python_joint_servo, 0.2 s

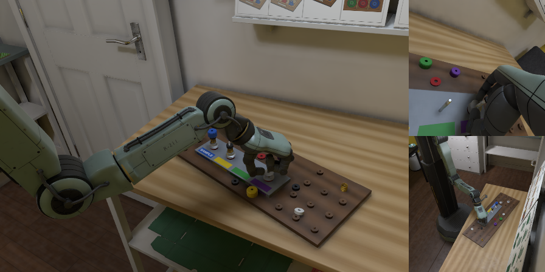R joints 9 10 95 -11 -69 18, 637 -111 844, 0 0 -100, 89 -45 0, 10, tips 23 35 130, 24 74 131, 8 54 78, -13 50 69. Torso joints 706. Base. Camera 142 -632 1473, 43 70 -57, 80 -58 -12
arm.servo_j([0.165, 0.167, 1.655, -0.193, -1.206, 0.311])
arm.gripper.move(0.010)
arm.move_thumb(0.023, 0.035, 0.130)
arm.move_index(0.024, 0.074, 0.131)
arm.move_middle(0.008, 0.054, 0.078)
arm.move_ring(-0.013, 0.050, 0.069)
torso.move(0.706)
base.move(0.000, 0.000, 0.000)

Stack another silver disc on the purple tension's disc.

arm.servo_j([0.165, 0.162, 1.631, -0.196, -1.174, 0.318])
arm.gripper.move(0.006)
arm.move_thumb(0.022, 0.037, 0.128)
arm.move_index(0.024, 0.072, 0.130)
arm.move_middle(0.008, 0.054, 0.077)
